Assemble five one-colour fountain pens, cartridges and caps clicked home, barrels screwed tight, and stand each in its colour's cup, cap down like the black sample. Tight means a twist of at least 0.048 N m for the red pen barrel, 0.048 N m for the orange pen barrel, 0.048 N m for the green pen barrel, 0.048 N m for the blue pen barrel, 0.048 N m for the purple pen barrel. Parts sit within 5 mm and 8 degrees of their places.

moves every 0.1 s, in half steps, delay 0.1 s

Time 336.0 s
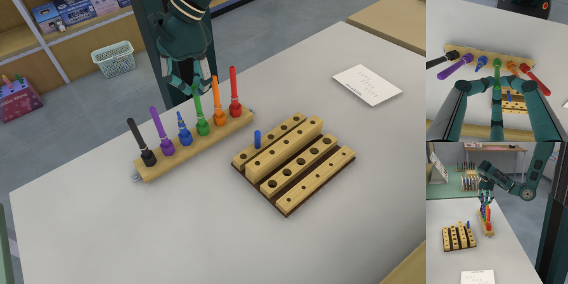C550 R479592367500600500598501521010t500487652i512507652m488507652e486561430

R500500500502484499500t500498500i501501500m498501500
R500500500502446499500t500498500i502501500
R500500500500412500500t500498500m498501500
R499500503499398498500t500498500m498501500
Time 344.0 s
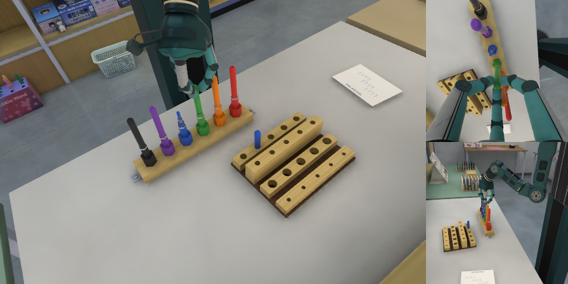C550 R479592367500600500532500595010t500486652i512507652m488507652e483562443

R502500499500598500500t500509495i488493493m511494493
R502500499498602501500t500507496i490494494m509495494
R500498500500602500500m509495495
R500498500500598500500t500506497i492495495m508495496
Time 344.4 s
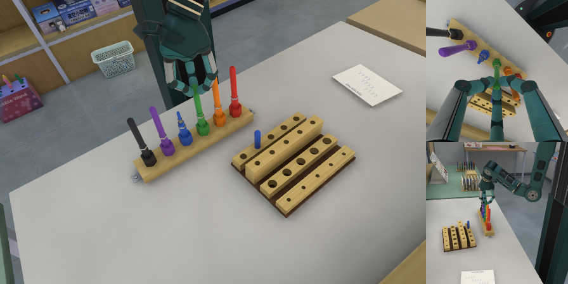C550 R479592367501600500587500549009t500487651i511506652m489507651e485562435

R501498497501566502500t500502499i497498499m503498499
R502500499501530502500t500499500i501500500m499500500
R500500500t500499500
R498500501502496499500t500498500i501501500m499501500
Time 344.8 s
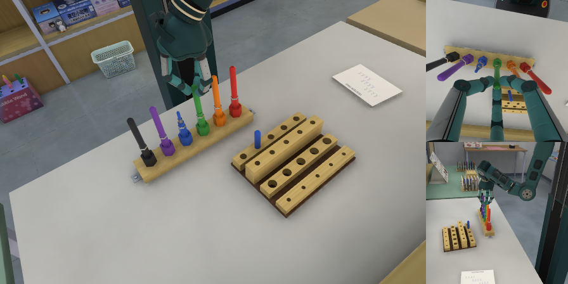C550 R479592367500600499598501520012t500485652i512507652m487507652e486561430

R500500500502462499500t500498500i502501500m498501500
R500500500500424500500t500498500i502501500m498501500
R501500502500404500500i503502500
R499500503500398500500t500498500m498501500
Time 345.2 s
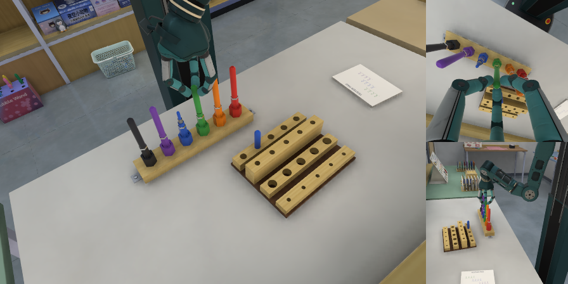C550 R480592367500600501579500561017t500483652i514508652m485508652e485562437

R498500501499398498500i502501500
R500500500497402499500t500501501i499499501m501499501
R499500498497434499500t500504501i496498501m503498501
R500500500498470501500i496498500
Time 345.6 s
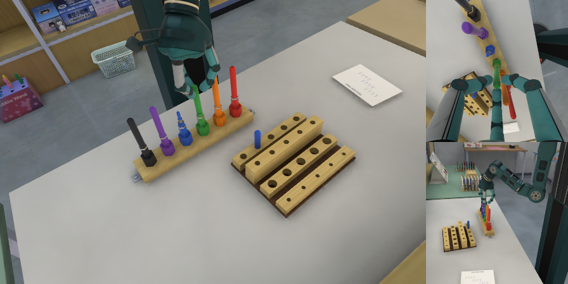C550 R479592367500600500525500597017t500483653i515508653m485508653e483562444

R500500500500492500500t500504499i495497498m505497498
R500500500500502500500t500501500i499499500m502499500
R500500500500538500500t500501500
R501500502500578500500i499500500
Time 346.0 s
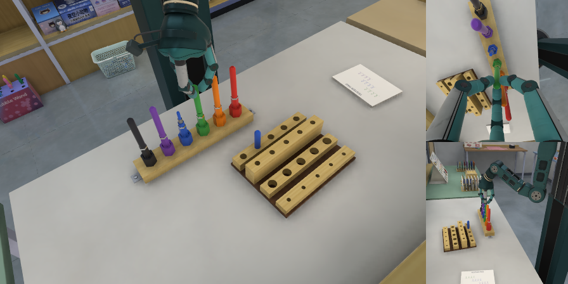C550 R479592367500600500532500595012t500486653i513507653m487507653e483562443

R500500500500598500500m501499499
R499500498500602500500
R501500497500602500500t500502499i498499499
R502500499500598500500t500500499i500500499m500500499
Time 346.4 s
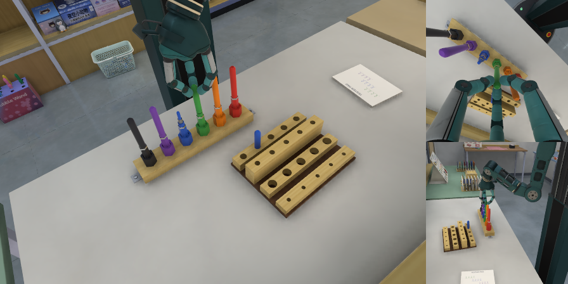C550 R479592367500600500587500549012t500486653i513507653m488507653e485562435

R500500500500566500500t500495499i504502499m496502499
R500498500501530502500t500494499i505503499m495503499
hold
R500500500502496499500t500499500i502501500m498501500
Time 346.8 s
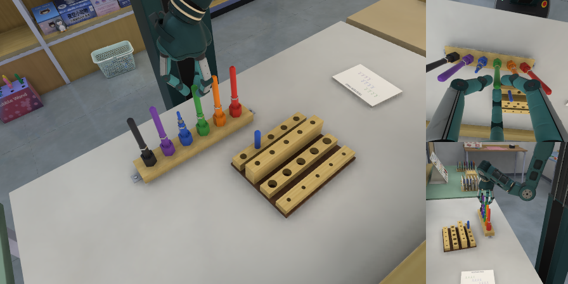C550 R479592367499600500598501520022t500480652i516509652m483510652e486561430

R500500500502462499500m500500501
R500500500500424500500
R501500502500402500500
R501500502499398498500
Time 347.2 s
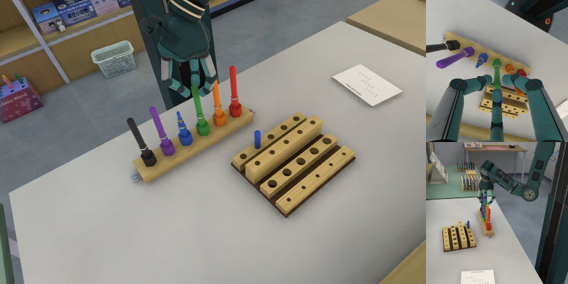C550 R479592367500600501579500562022t500481652i517510652m483510652e485562437

R500500500499398498500
R500500500497402499500t500501501i499499501m502499500
R499500498497434499500t500504501i497498501m504497500
R499500498498470501500t500504500i496498500
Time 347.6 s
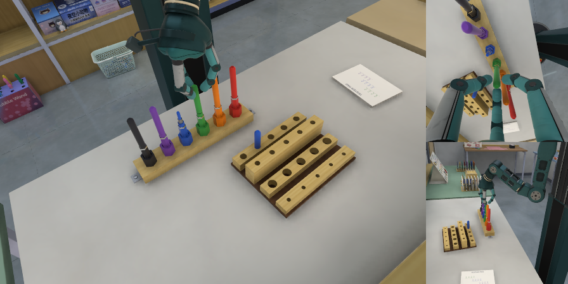C550 R479592367500600500525500597019t500482653i516509653m485509653e483562444

Rt500501499i498499499m501499499
R501500502500498500500t500505498i493496497m506497497
Rt500501500i499499500m501499500
R498500501t500502499i496498498m504498498
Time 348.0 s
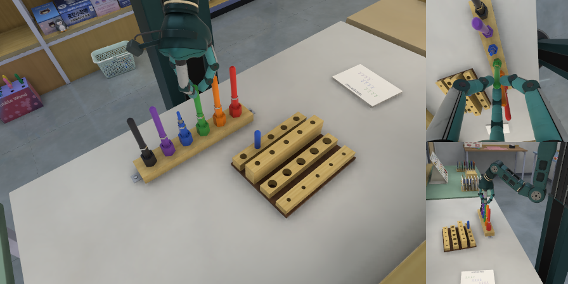C550 R480592367500600500521500598012t500486652i513507652m488507652e483562444

R498500501500506500500t500507496i490494494m510494494
R500500500500538500500t500513493i483490489m517490489
R500500500500576500500
R502500499500596500500
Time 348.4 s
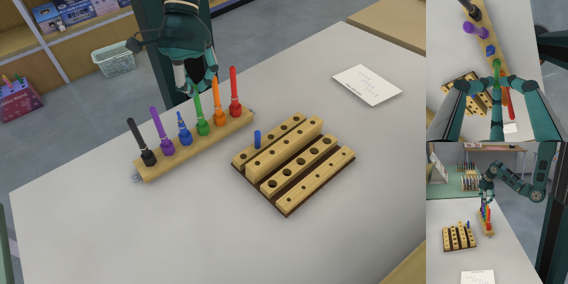C550 R479592367500600500547500588009t500487651i511506651m490506651e484562442

R502500499500602500500
R501498497500604500500
R499498498500598500500t500509495i488493493m512493493
R499500498501566502500t500504499i495497498m505497498
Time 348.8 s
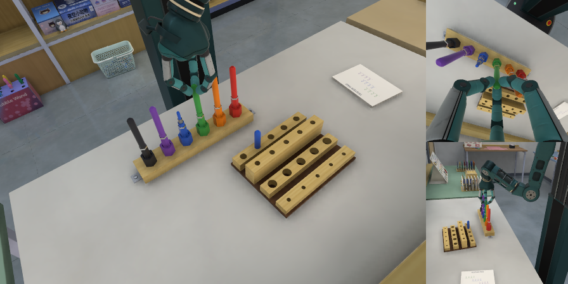C550 R479592367500600499594500533009t500487651i511506651m490506651e486561433

R500500500501530502500t500499500i501500500m499500500
Rt500499500
R500500500502496499500t500498499i501501499m499501499
R500500500502462499500
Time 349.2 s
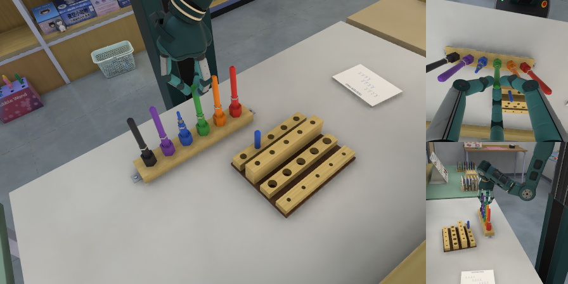C550 R479592367500600500598500521013t500485651i513507651m488507651e486561430

R500500500500424500500
R501500502500402500500
R501498502499398498500
R498498501499398498500
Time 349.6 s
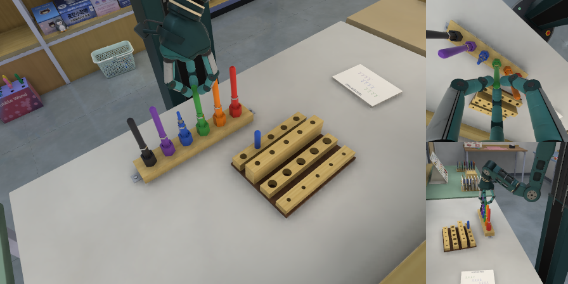C550 R479592367500600501566499575014t500484651i513508650m487507650e484562439

R500500500497402499500t500498502i502501502m498501502
R499500498497434499500t500501502i499500502m501500502
R500500500498470501500
R500500500500492500500t500501499i499499499m501499499
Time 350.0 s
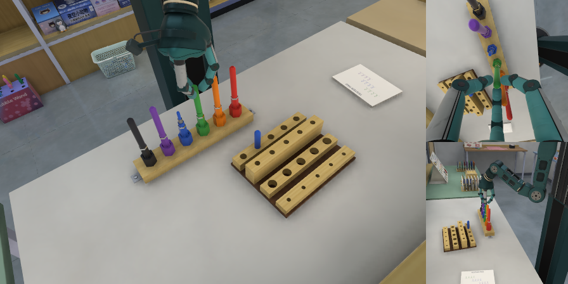C550 R479592367500600500522500598014t500484653i513508653m487507652e483562444

R500500500500504500500t500508497i491495495m509495495
R500500500500538500500t500513494i484491491m516491491
R501500502500576500500t500514493i482490489m518490489
R500500500500598500500
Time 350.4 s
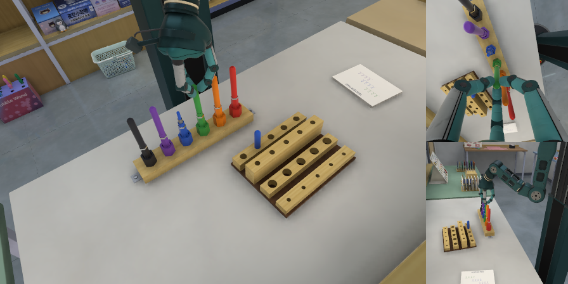C550 R479592367500600500547500588009t500486652i511506651m490506651e484562442

R499500498500602500500m516491490
R501500497500602500500
R502500499500598500500t500511495i486492492m512493493
R500500500501566502500t500504498i495497497m505497497
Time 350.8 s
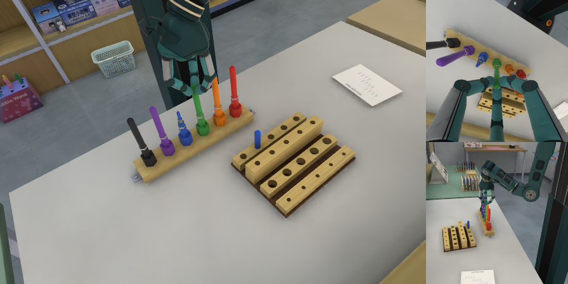C550 R479592367500600499594500533009t500486652i511506651m490506651e486561433

R500500500501530502500t500499500i501500500m499500500
Rt500499500
R500500500502496499500t500498500i501501500m499501500
R500500500502462499500t500498500i502501500m498501500
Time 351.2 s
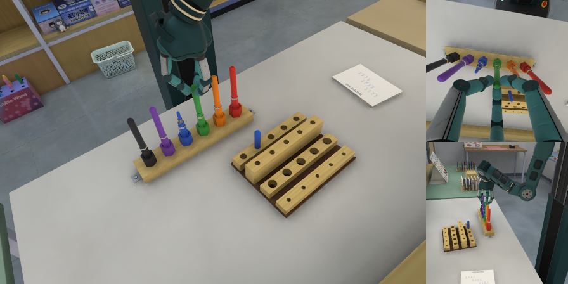C550 R479592367500600500598500521013t500484652i513507652m488507651e486561430

R500500500500424500500
R500500500500402500500
R500498500499398498500t500499500i501501500m498501500
R499498503499398498500t500499500i502501500m497502500
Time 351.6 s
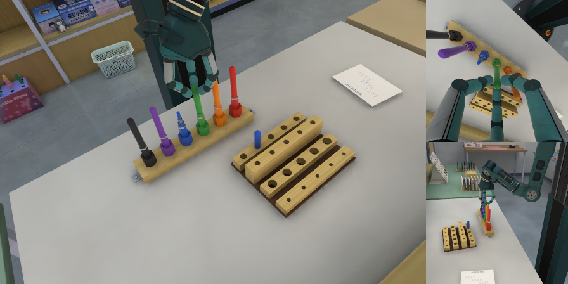C550 R479592367500600501565499576017t500483652i515508652m487508651e484562439

R500500500497404499500t500501500i500500501m500500501
R499500498497434499500t500504500i497499501m502499501
R499500498498470501500
R500500500t500501500i498499499m502499499
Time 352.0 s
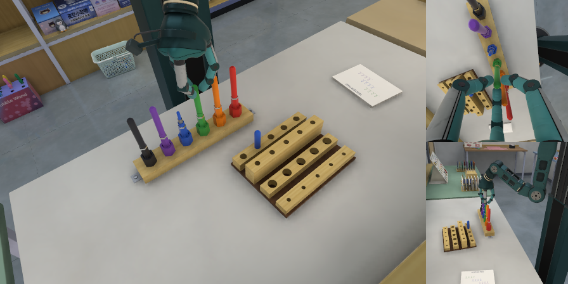C550 R479592367500600500522500598014t500485652i514508653m487508652e483562444

R501500502500502500500t500505498i492495496m508495496
R501500502502538499500t500511495i486492492m514492492
R498500501500576500500t500514493i482490489m518490489
R499500498500598500500
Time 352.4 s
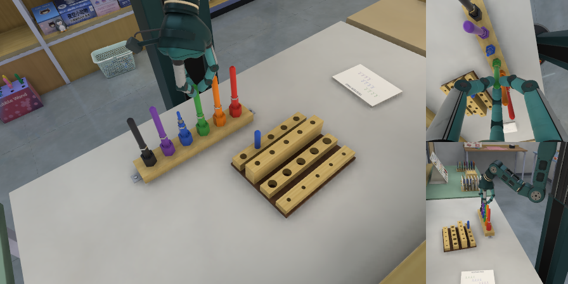C550 R479592367500600500547500588009t500487651i511507651m489506651e484562442

R502500499500602500500i484491490m516491490
R502500499500602500500t500512494i485491491m515491491
R500500500500598500500t500509495i488493493m512493493
R499500498501566502500t500504499i495497498m505497498
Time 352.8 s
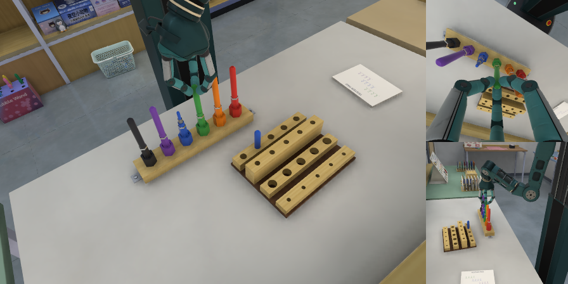C550 R479592367501600499594500533009t500487651i511507651m489506651e485561433

R502500499501530502500t500499500i501500500m499500500
Rt500499500
R500498500t500498499i501501499m499501499
Rt500498499i502501499m498501499
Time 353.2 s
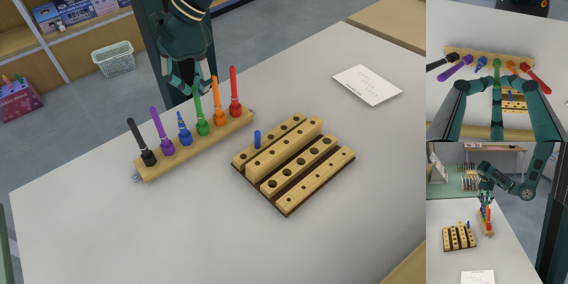C550 R479592367500600500598500520013t500485652i513508652m487507652e486561430

hold
R500500500500496500500t500499500
R500500500500462500500t500498501i502501501m498501501
R500500500500424500500t500498501m498501501
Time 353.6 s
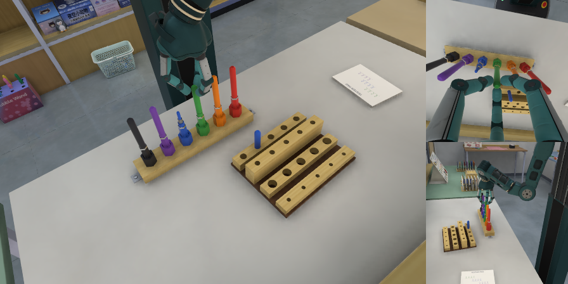C550 R479592367500600500595500531017t500483651i515508651m486508651e486561432

R499500503500404500500t500498501i502501501m498501501
R499500503500398500500m498501501
R500500500499398498500
R500500500499402498500t500502500i499499500m501500500
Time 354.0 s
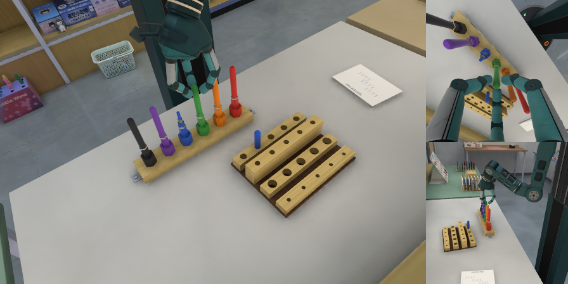C550 R479592367500600501550499586021t500481652i516509652m484509652e484562441

R499500498497434499500t500505500i497498500m504498500
R499500498498470501500
R500500500500492500500i497498500m503498500
R501500502500502500500t500503498i496497498m504498498
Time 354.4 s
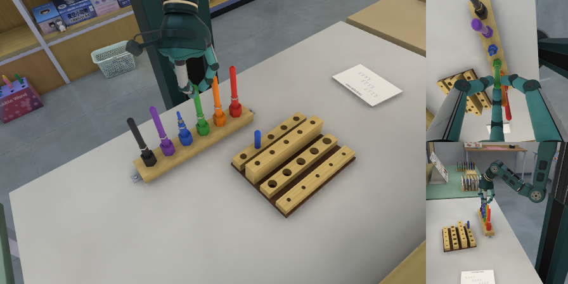C550 R479592367500600500521500598013t500486652i514508652m487508652e483562444

R499500503500538500500t500509496i489494494m511494494
R498500501500578500500t500513493i483490490m517490490
R502500499500598500500t500513494i483490490m517490490
R502500499500602500500t500512494
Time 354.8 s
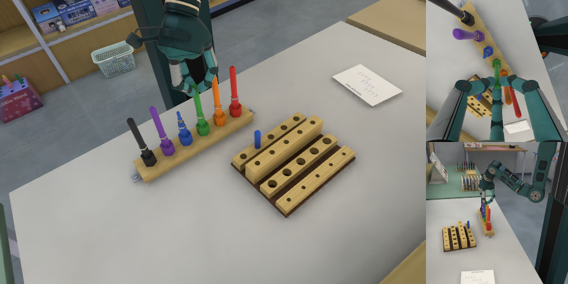C550 R479592367500600500563500578009t500488651i512507651m489506651e484562440

R502500499500602500500t500511494i484491490m515491490
R501500497500598500500t500508496i487493493m512493493
R499500498501566502500t500503499i495497498m505497498
R500498500503530501500t500499500i501500500m499500500
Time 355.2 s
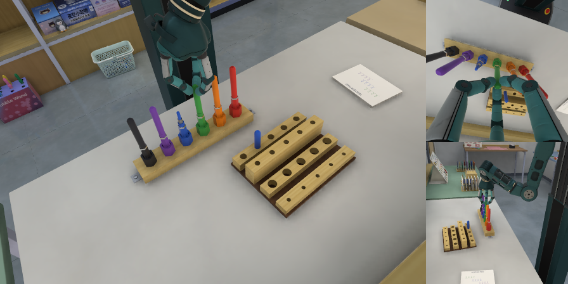C550 R479592367500600499597500524009t500488651i512507652m489507652e486561431

hold
R500500500500496500500t500499499i501501499m499501499
R500500500500462500500t500498499i502501499m499501499
R500500500500424500500t500498500m498501500
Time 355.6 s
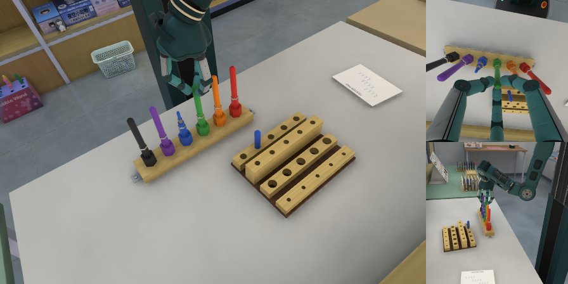C550 R479592367500600500595500531014t500486651i514508651m487508651e486561432

R501500502500402500500
R501500502500398500500t500497501i501501501
R498500501499398498500t500497501m498501501
R500500500499402498500t500500501m500500501
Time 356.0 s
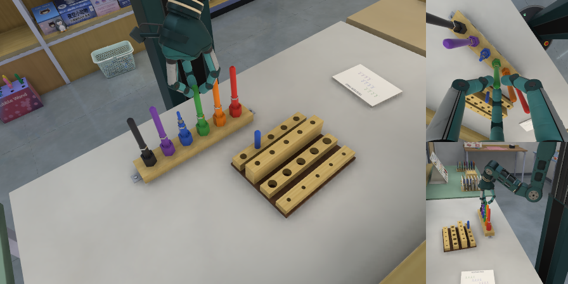C550 R479592367500600501550499586018t500483652i516509652m485509652e484562441

R499500498497434499500t500504501i497498501m503498501
R499500498497470499500
Ri496498500
R501500502500504500500t500504498i496497498m505497498
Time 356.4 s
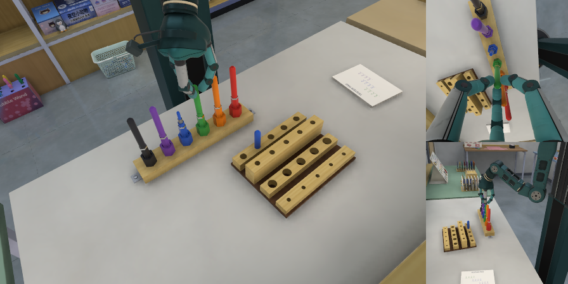C550 R479592367500600500521500598013t500486653i513508653m487507653e483562444

R501500502500538500500t500507496i492495495m509495495
R498500501500576500500t500505497i494497496m507496496
R500500500500598500500t500503499i496498498m505497498
R501500497501602502500t500504498i495497497m506496496
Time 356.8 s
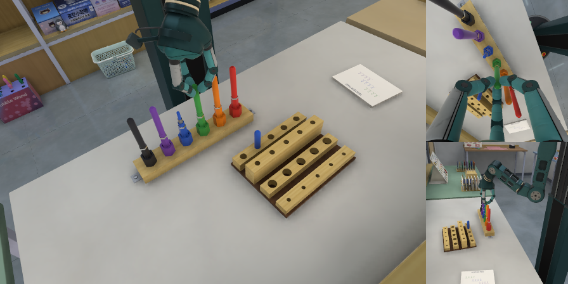C550 R479592367501600500563500578010t500487652i513507652m488507652e484562441

R501500497501602502500t500506497i492496496m508495495
R502500499500598500500t500505498i494497497m506496497
R500498500500566500500t500502499i498499499m502499499
R500498500500530500500t500499500i501500500m499500500
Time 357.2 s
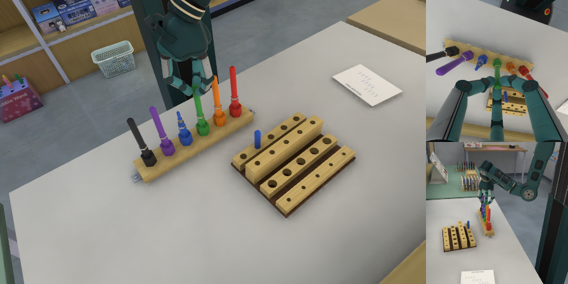C550 R479592367500600499597500524010t500487652i513507652m488507652e486561431

Rt500498500i501501500m499501500
R500500500502496499500t500498500i502501500m498501500
R500500500503462501500t500497500i502501500m498501500
R500500500500424500500t500497500i503502500m497502500
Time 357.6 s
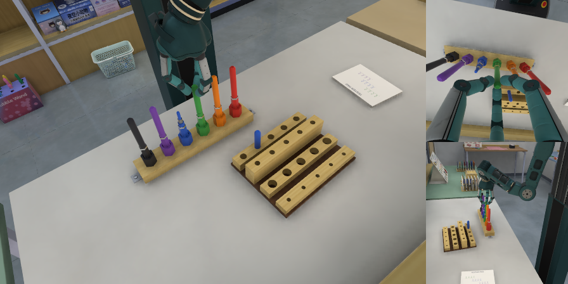C550 R479592367500600500595500531015t500485652i515508652m486508652e486561432

R501500502500402500500t500497500i502501500
R501500502500398500500t500498500m498501500
R498500501499398498500t500498500
R500500500497402499500t500502500i499500500m502499500
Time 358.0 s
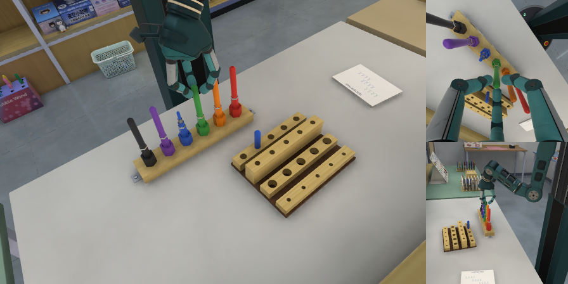C550 R479592367500600501550499586021t500481652i516509652m484509652e484562441

R499498498497434499500t500504500i497498500m504498500
R500500500498470501500
R500500500t500503500i497498500
Rm502499499
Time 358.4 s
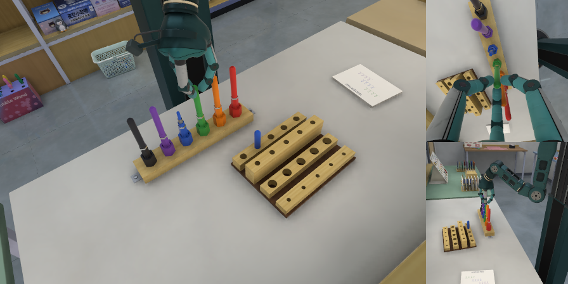C550 R479592367499600500521500598014t500485652i514508652m487507652e483562444

Rt500507497i492495496m509495495
Rt500512494i486492491m516491491
Rt500513493i484491490m517490490
R500500500500512500500t500511494i486492491m515492491
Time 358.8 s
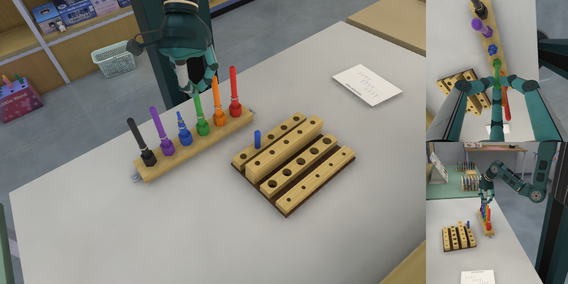C550 R479592367500600500521500598009t500487651i512507651m490506651e483562444

R500500500502550499500
R500500500502584499500t500511494
R502500499500600500500i485491491
R502500499498602501500
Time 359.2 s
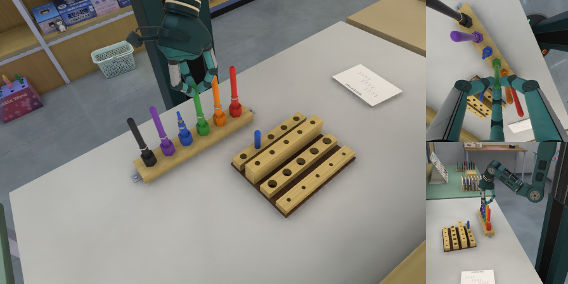C550 R479592367500600500567500574009t500488651i512507651m490506651e484562440

R502500499500602500500
R499500498500590500500t500508496i490494494m510494494
R499500498501556502500t500502499i498499499m503499499
R500498500501522502500t500499500i501500500m499500500
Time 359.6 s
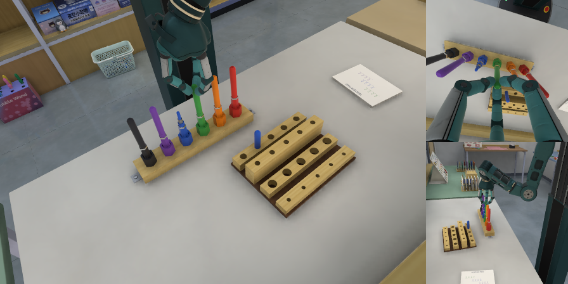C550 R479592367500600499597500522010t500487651i512507651m489506651e486561431

Rt500499500i501501500m499501500
R500500500502488499500t500498500i501501500m499501500
R500500500502450499500t500498500i502501500m499501500
R500500500500414500500
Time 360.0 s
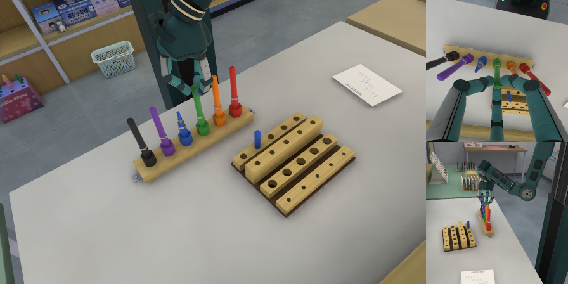C550 R479592367500600500594500535014t500485652i514508651m487507652e486561432

R501500502500400500500t500498500m498501500
R501500502499398498500t500498500m497502500
R498500501499398498500i501501501
R500500500497410499500t500503501i499499501m502499501
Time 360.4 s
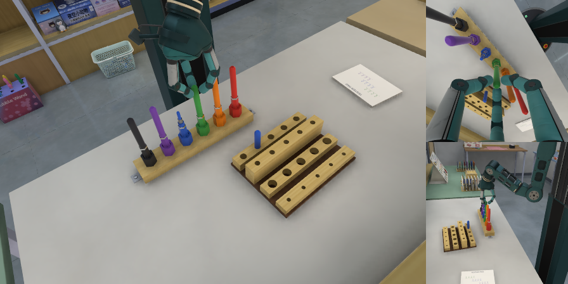C550 R479592367500600501545499589019t500482652i515509652m485509652e484562442

R499500498497446499500i497498501
R499500498498478501500t500504500
R500500500500494500500t500503499i495497498m504498498
R501500502500512500500t500507497i490494495m510494495
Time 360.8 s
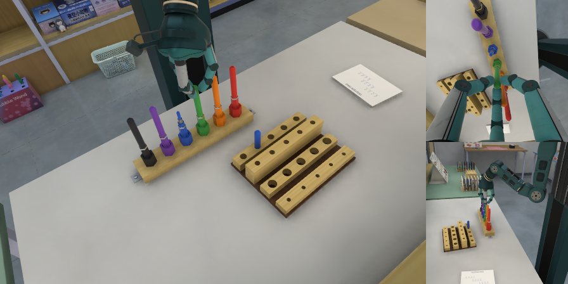C550 R479592367500600500521500598012t500486652i513507653m487507653e483562444

R501500502500550500500t500509496i489493494m512493494
R500500500500584500500i490494495m510494495
R499500498500600500500t500507497i492495496m508495496
R502500499500602500500t500505497i493496496m507496496
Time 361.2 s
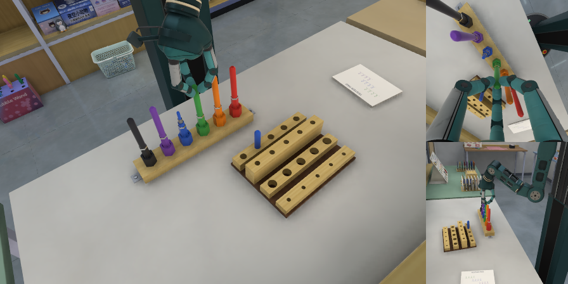C550 R479592367500600500567500575009t500487652i512507652m489506652e484562440

R502500499500602500500t500505498i494496497m506496497
R499498498500590500500t500503499i496498498m504498498
R499498498501556502500t500501500i499499500m501499500
R502500499501522502500t500499500i501500500m499500500
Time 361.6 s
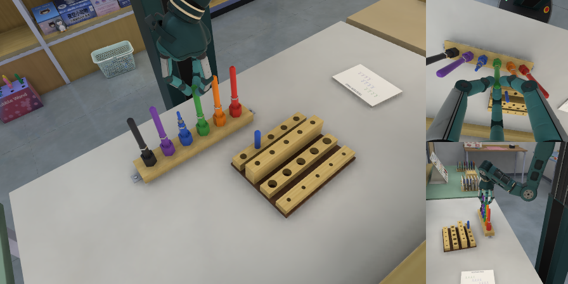C550 R479592367500600499597500522011t500487652i512507652m488507652e486561431

Ri501501500
R500500500502488499500t500498499i502501499m498501499
R500500500502450499500t500498500i502501500
R500500500500416500500t500497500i503502500m497502500
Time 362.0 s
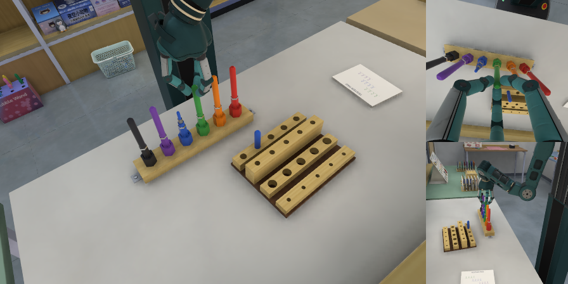C550 R479592367500600500594500535015t500484652i514508652m487508652e486561432

R499500503500400500500t500497500
R499498503499398498500
R498500501499398498500m499501500
R500500500497410499500t500504500i497498500m503498500
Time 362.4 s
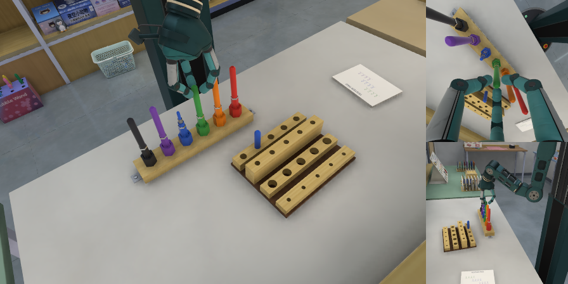C550 R479592367500600501545499589020t500481652i516509652m484509652e484562442

R499500498497446499500i496498500m504498500
R499500498498478501500t500504500i496498500
R500500500500494500500t500502499i496498498m504498498
R501500502500512500500t500507496i490494494m510494494
